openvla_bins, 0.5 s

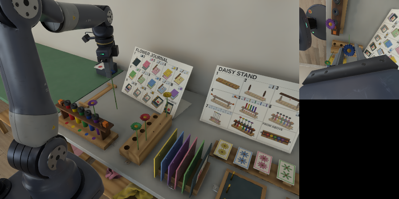R -165 -114 819, 3 80 60, 7 -60 79, 35. Base. Camera 727, -2 -80 -60

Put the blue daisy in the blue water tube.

47 123 105 127 148 143 81 128 128 128
